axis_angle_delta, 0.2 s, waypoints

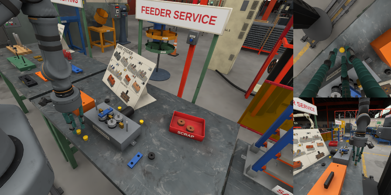R 291 229 861, 1 0 -100, -12 99 0, 32. Base. Camera 178 -286 1385, 60 53 -60, 70 -71 7

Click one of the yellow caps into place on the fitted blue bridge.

position: 0.0 0.0 0.0; rotation: -0.34 0.44 -0.83 0.7
base: 0.0 0.0 0.0
